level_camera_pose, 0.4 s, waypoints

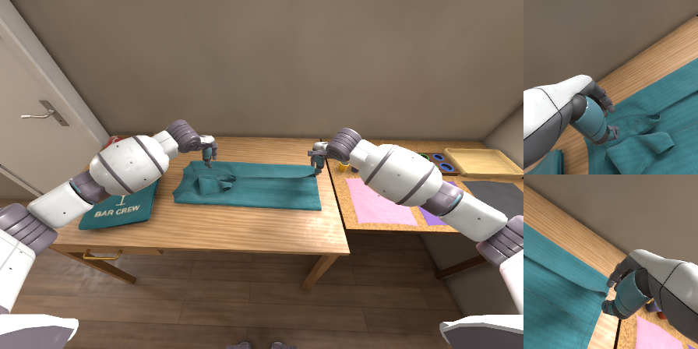R 242 618 587, 0 100 -1, 2 1 100, 32, tips 22 31 153, 30 84 154, 6 84 154. L -230 610 622, 0 100 0, -4 0 -100, 32, tips 21 -31 153, 30 -84 154, 6 -84 154. Base. Head 0 49. Camera 1546, 0 75 66, 100 0 0
R560654397500600499502501600032t500500500i500500500m500500500 L442652405500600500496500400032t500500500i500500500m500500500 B500500500 E500500

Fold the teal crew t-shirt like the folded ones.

R562649388500600500464500593044t500494500i500506500m500506500 L477644414500600500456500410044t500506500i500494500m500494500
